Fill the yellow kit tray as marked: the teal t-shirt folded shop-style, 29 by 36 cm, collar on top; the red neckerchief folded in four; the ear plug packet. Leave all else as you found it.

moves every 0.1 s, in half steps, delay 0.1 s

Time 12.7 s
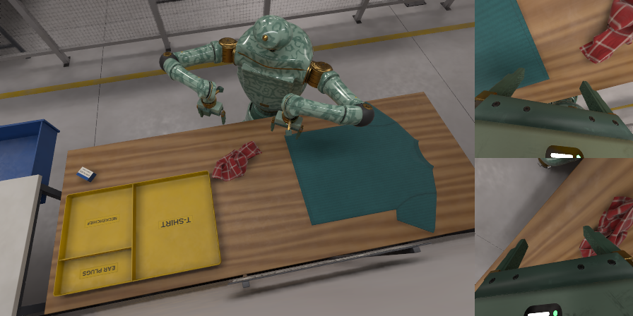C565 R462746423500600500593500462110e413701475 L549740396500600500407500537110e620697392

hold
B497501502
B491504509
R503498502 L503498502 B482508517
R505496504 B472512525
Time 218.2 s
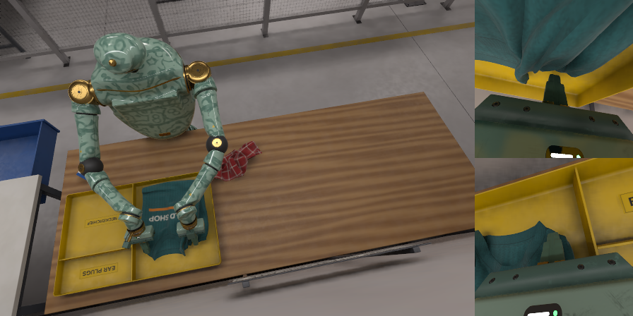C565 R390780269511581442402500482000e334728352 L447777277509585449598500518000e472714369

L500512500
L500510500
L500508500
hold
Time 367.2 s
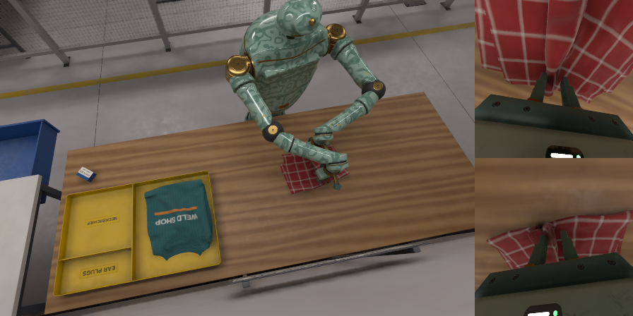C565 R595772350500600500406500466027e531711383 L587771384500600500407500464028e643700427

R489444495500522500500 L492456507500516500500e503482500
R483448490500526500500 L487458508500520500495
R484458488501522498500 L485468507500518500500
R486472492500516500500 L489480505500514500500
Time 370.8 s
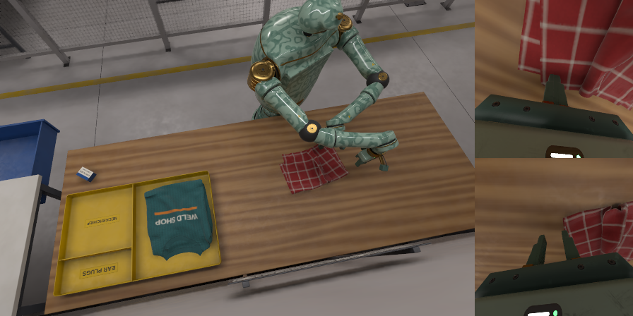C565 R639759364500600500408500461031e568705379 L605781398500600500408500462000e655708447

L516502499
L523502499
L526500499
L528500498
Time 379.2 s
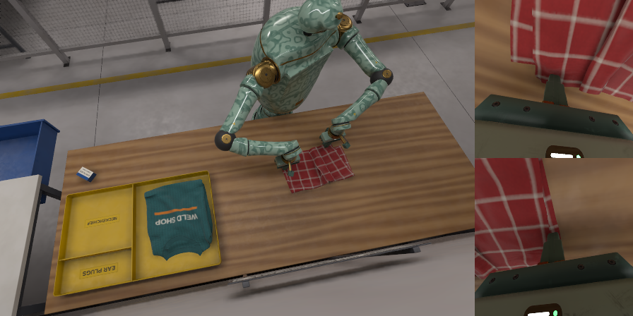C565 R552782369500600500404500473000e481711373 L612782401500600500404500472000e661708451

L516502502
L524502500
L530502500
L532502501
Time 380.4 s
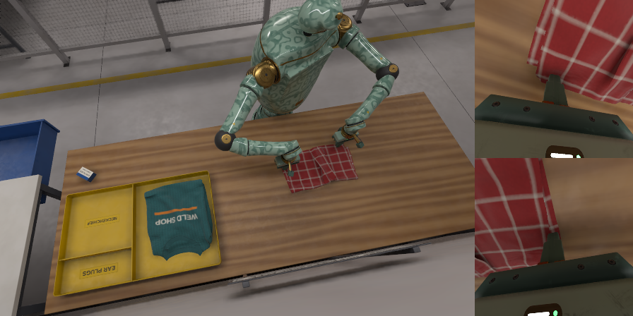C565 R552782369500600500404500473000e481711373 L630782401500600500404500472000e670708459

L519502501
L510502500
hold
hold
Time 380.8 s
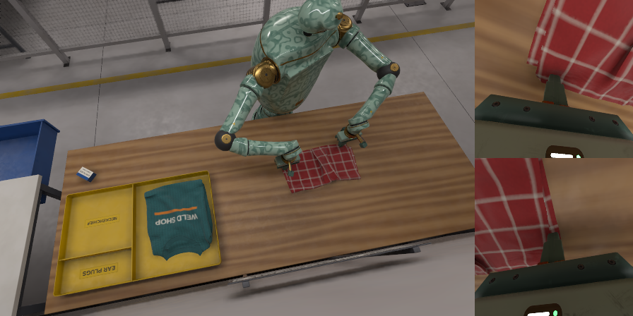C565 R552782369500600500404500473000e481711373 L632782401500600500404500472000e671708459

R499492502 L500490500
R499478502500502500500 L500478500
R503464500500508500500 L503464500500506500500
R506456499500514500510 L507458500500516500510
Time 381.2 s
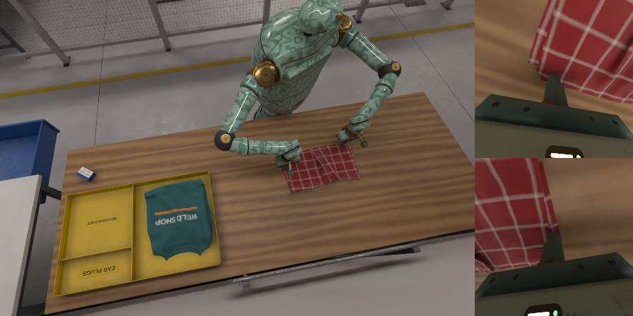C565 R552778369500600500403500476000e481709373 L633777401500600500403500474000e672705459

R516454495500522500508 L522458501500526500508
R527458490500530500503 L537460500500532500510
R539464487502534501500 L546466499500534500500
R545470486502534501505 L550472499500534500505
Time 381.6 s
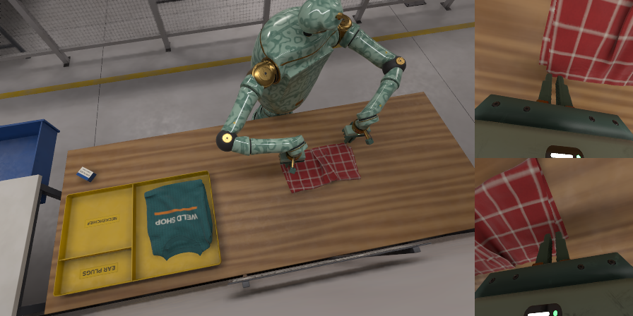C565 R558768367500600500400500497009e486707370 L640769401500600500400500496010e676701463

R546480484500534500500 L550480497500534500500
R547488483500534500505 L547488497500534500505
R550492482500534500500 L544492497500536500500
R555494483500534500505 L543494499500536500504
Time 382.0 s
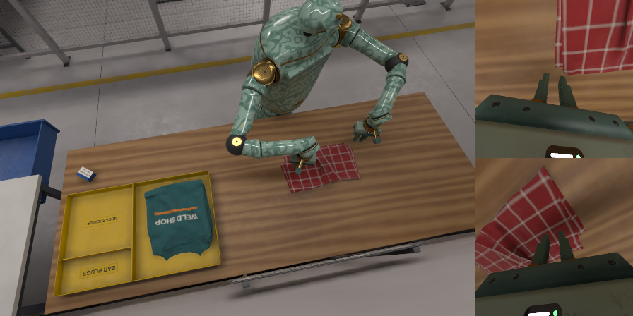C565 R569765363500600500403500523019e496708366 L650766400500600500403500523020e679701466

R559496481500534500500 L543496499498534499500
R563496482500534500504 L544496497498534499505
R567494480500534500500 L544496495500534500500
R570494479498534499505 L545496496500534500504
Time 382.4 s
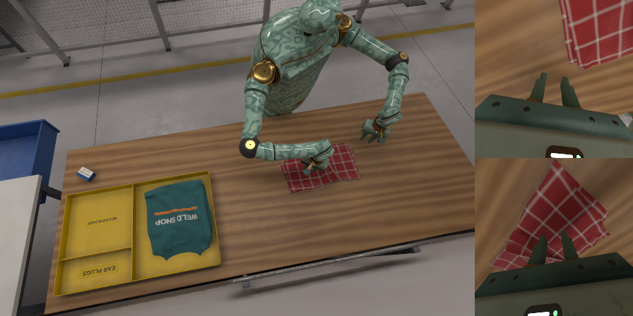C565 R582765358500600501412499548028e511708363 L660765400500600500412500548029e680702469

R574496477498534499500 L545496496498536499500
R578496475500534500504 L544496497498536499505
R583496474500534500500 L544498497498534499500
R582498476498534499500 L544498495498532499500
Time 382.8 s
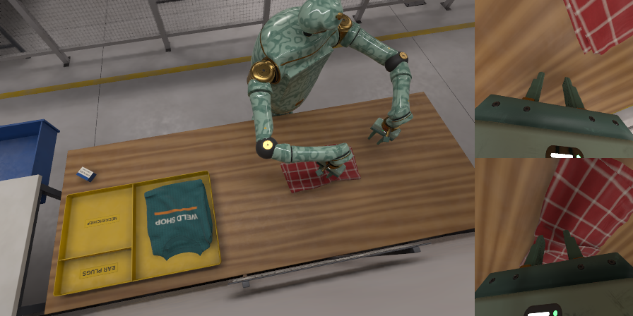C565 R600764353499600501428499570037e529708363 L670764399500600500428500570038e681704470

R567498480498528499500 L535498496500526500500
R546498484498518499500 L523498499500518500500
R523498492498508499500 L510498500498510499500
R506500499498502499503 L503498500500504497503
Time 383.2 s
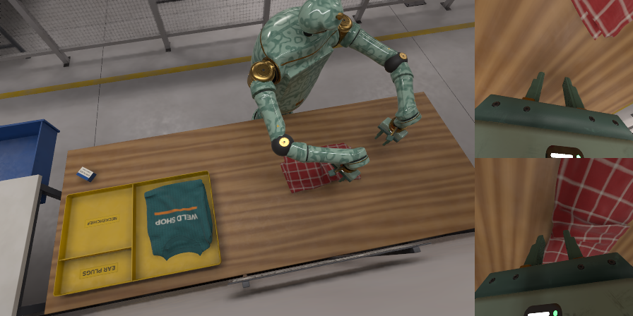C565 R611764349499600500439499580037e541707365 L676764398500600500439500580038e681704471

R500500500
hold
L499500502
hold
hold
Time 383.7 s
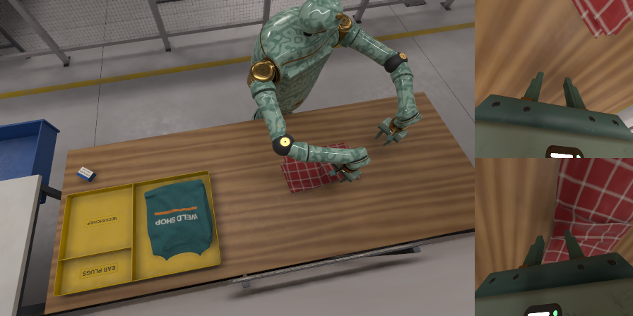C565 R611764349500600500439500580040e541707365 L676764398500600500440500580041e681704470

hold
B500501496
B502505486
B504510471
B507514457
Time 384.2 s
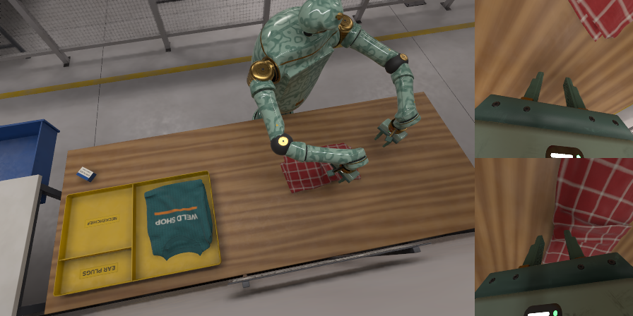C565 R607764348500600500443500582040e537707366 L674764394501600500443500582041e682704465

B508518445
B510521436
B511522431
B511522430
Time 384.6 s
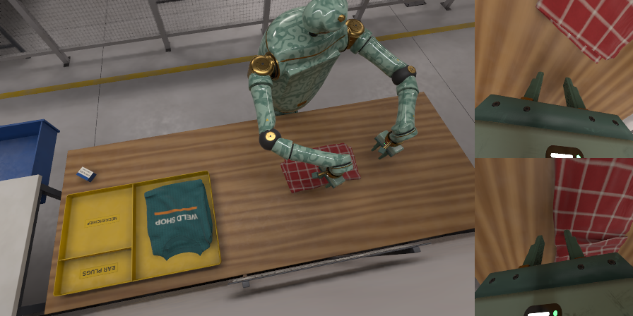C565 R588764342500600500460500591040e524707374 L663764375500600500460500592041e684704444

B510522433
B509520439
B507517449
B506513461
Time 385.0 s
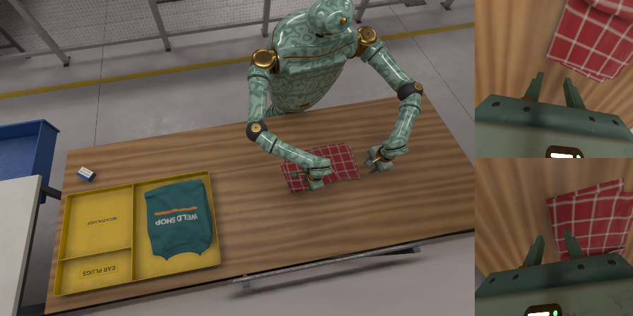C565 R570764340500600500477500597040e512707383 L649764358500600500478500597041e683704422

B504508475
B501503489
hold
hold
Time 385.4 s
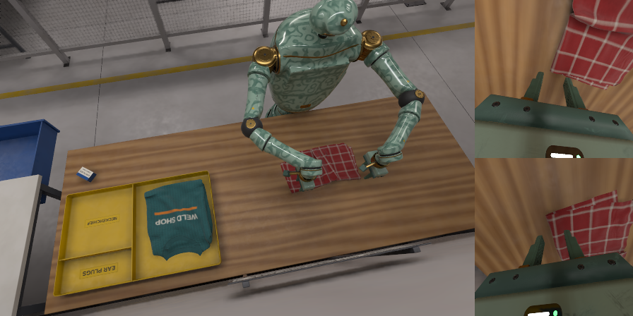C565 R565764340500600500482500598040e509707386 L645764355501600500482500598041e682704417

hold
hold
hold
hold
R497516500500504500495 L498516499500502500495
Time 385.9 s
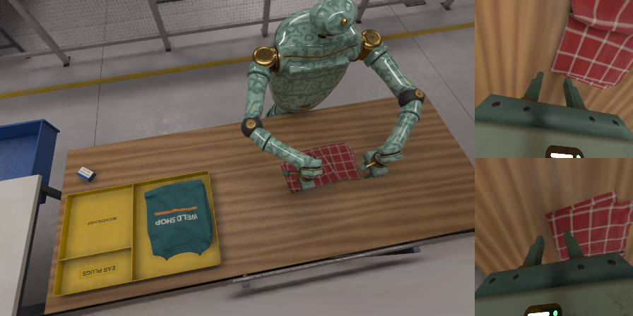C565 R565764340500600500482500598040e509707386 L645764355500600500482500598041e682704417

R494534498500506500487 L497534498500504500487
R492544497500508500500 L494544498500508500500
R494546498498510499500 L497544498500508500497
R497540500498508499500 L497540500
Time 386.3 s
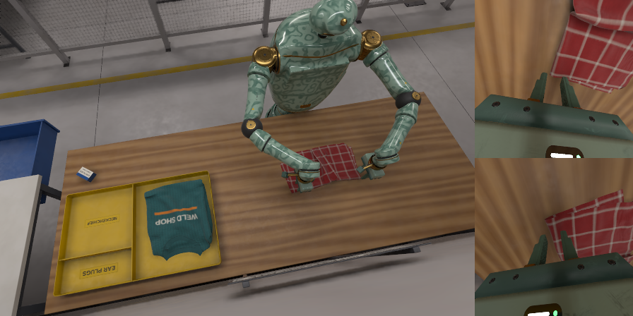C565 R564772340500600500487500599027e510712387 L644772354500600500486500599025e679709417

R500532500500502500497 L497532500
R500524500500500500500 L500524500
R499518502 L502520501
R500512500 L502514501
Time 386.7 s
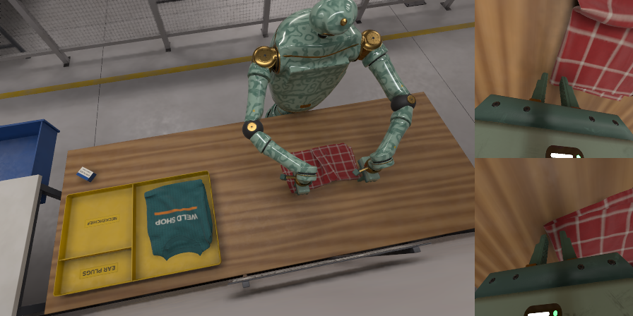C565 R563779340500600500489500599024e511715388 L644779354500600500487500599025e678713417

R502510501 L500510500
R500510503 L499510502
R499510502 L499508502
R500506500 L499506502
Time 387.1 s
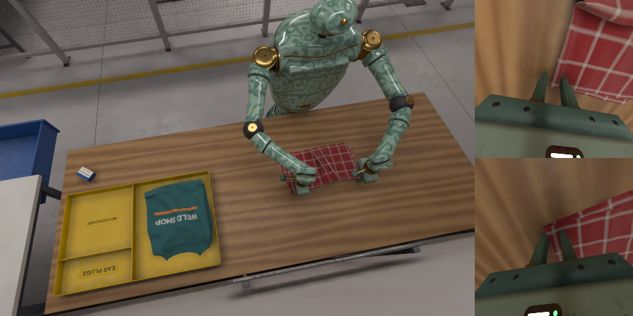C565 R564782340500600500489500599024e511716388 L644782354500600500487500599025e677714417

R500502500
L500504500
hold
R500500500
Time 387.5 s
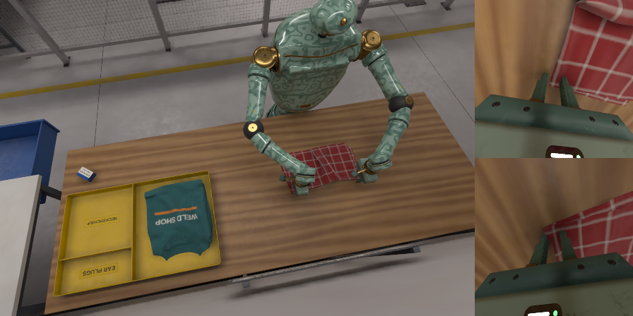C565 R563782340500600500489500599024e511716389 L644782354501600500487500599025e677714417

hold
hold
R500492500
R500482500
R500478500
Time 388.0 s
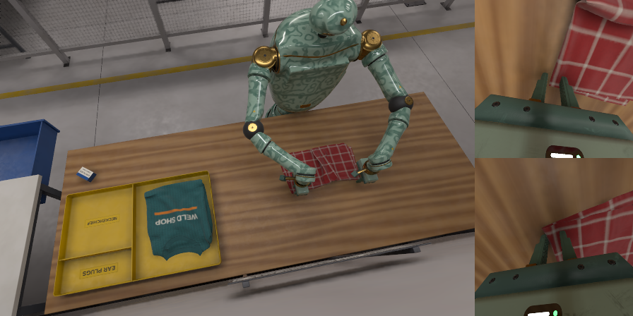C565 R564780340500600500489500599024e511715388 L644782354501600501487500599025e677714417

R500478503
R500484507
R499494509
R500508507 L499504502
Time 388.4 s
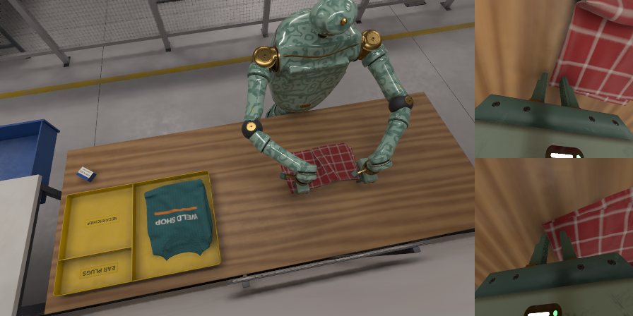C565 R563777341500600500489500599024e509714388 L644782354501600500487500599025e677714417

R500516503
R502518501
R502516501
R500514500
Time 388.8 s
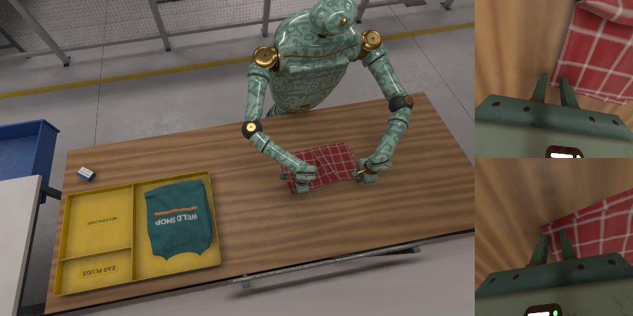C565 R564781342500600500489500599024e510716389 L644782354501600500487500599025e677714417

R500512500500500500497 L499504502499500502500
R500506500500500500509
hold
hold
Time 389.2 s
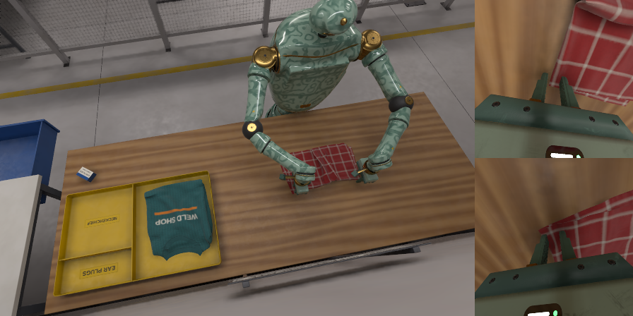C565 R564782341500600500489500599023e510716389 L644782354500600500487500599025e677714417

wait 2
R498502499500500500497 L500504500500500500496
R500502497500500500493 L501504498500500500494
L501504496
R500502497498500499497 L501504496500500500495
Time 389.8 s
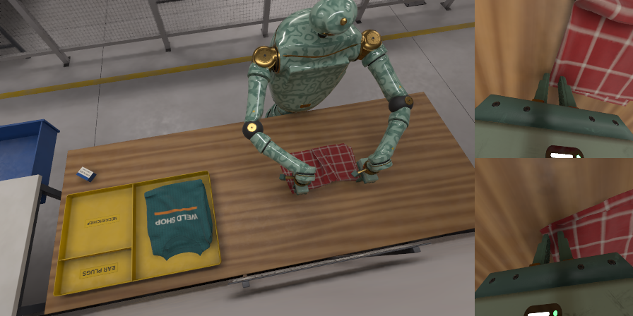C565 R564782341500600500489500599016e511716389 L644782354500600500487500599019e677714417

R501502496
R500504497500500500497 L500504497500500500497
R500504497 L501504496
R499502494500500500495 L501504496497500500494
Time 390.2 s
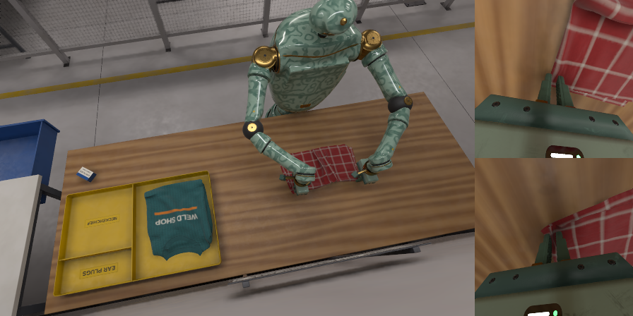C565 R564782341500600500489500599011e511716389 L644782353500600501487499599012e676714416

R499502492500500500495 L502504494497500500494
R500504490 L503504492500500500500
L502504494
L501504496
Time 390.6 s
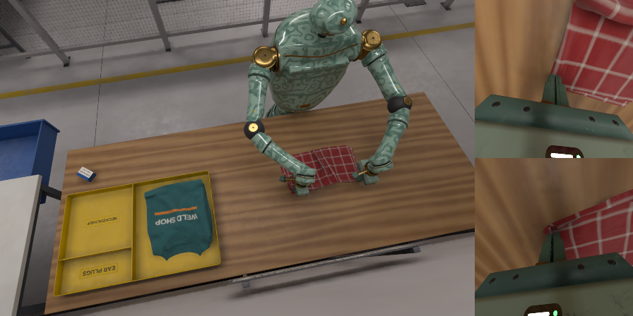C565 R564782339500600500489500599002e512716388 L644782352500600500487500599001e675714416

hold
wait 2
L500498500
L502492501500500500512
L500492503
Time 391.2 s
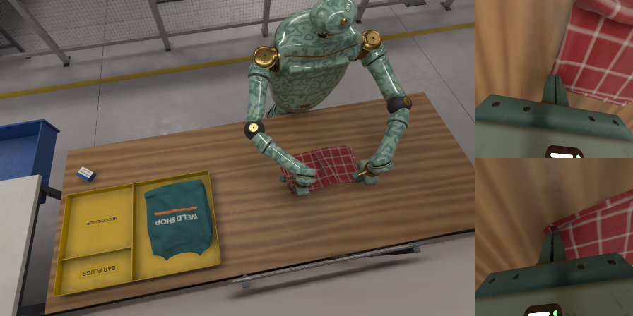C565 R564782339500600500489500599002e512716388 L645781352500600500487500599001e675714416

L498494506500500500514
L500498507
L500500507
L499502504
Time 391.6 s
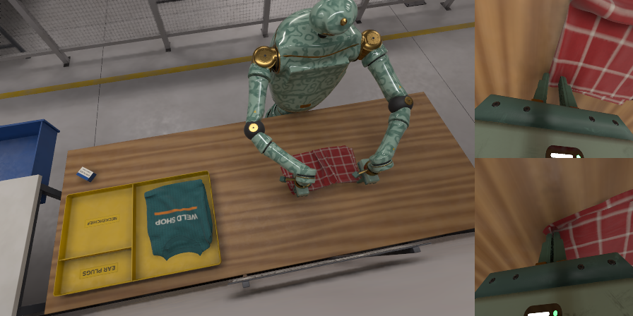C565 R564782339500600500489500599002e512716388 L644781353500600500487500599020e677713417

L499506502
L500508500
L500508500
hold
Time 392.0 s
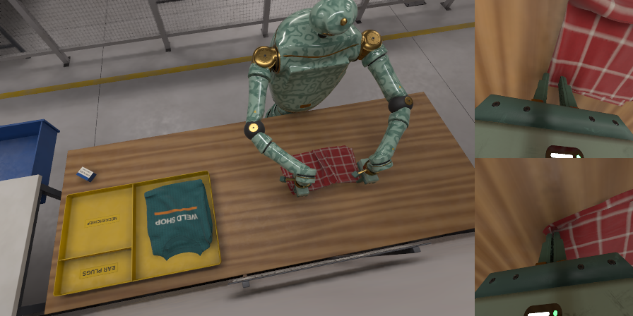C565 R564782339500600500489500599002e512716388 L644782353500600500487500599020e676714417

L500504500
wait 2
L501504498500500500496
L501504498500500500493
L500504497
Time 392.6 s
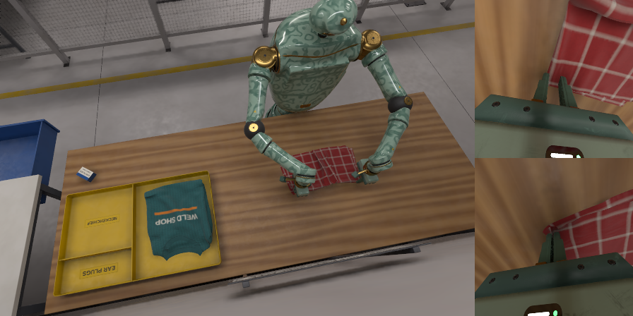C565 R564782339500600500489500599002e512716388 L644782353500600500487500599014e676714417

L500504497500500500497
hold
L502504497500500500494
L503504492500500500494
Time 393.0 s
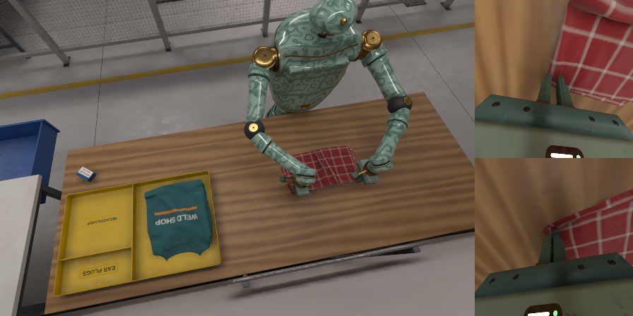C565 R564782339500600500489500599002e512716388 L644782352500600500487500599006e675714416

L501506491
hold
L500504497
hold
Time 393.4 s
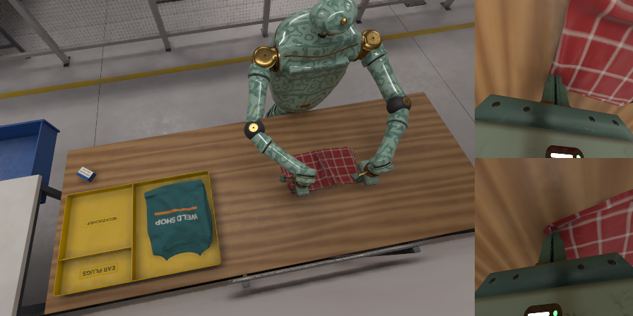C565 R564782339500600500489500599002e512716388 L645782351500600500487500599002e674714416

hold
hold
R500498500 L500500500
R500490500 L502494501
R498480499 L502484501
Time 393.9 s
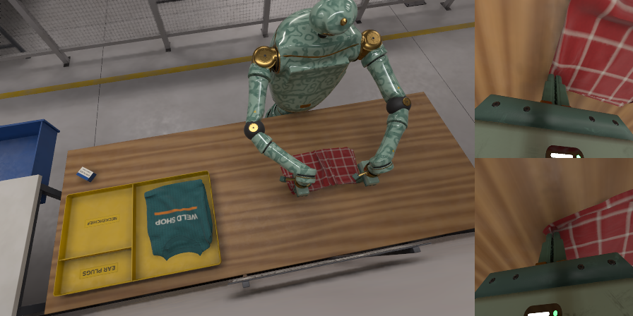C565 R564782339500600500489500599002e512716388 L645781351500600500487500599002e674714416

R497472500 L502472504
R495466504500498500500 L502466507
R495462504500496500500 L503462510500498500500
R492458504500494500500 L505458514500494500500
